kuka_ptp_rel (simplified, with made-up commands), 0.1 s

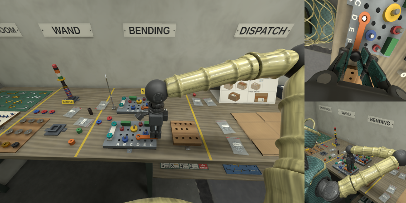R joints 121 43 71 136 -73 -76 9, 484 -82 873, 1 0 -100, 98 -20 1, 24. Torso joints 461. Base. Head -9 37. Camera 136 -14 1324, 79 -12 -60, -15 -99 0

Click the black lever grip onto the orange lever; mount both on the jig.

PTP_REL {A1 -0.07, A2 0.01, A3 -0.14, A4 0.13, A5 -0.21, A6 0.14, A7 0.11}
GRIP(0.0)
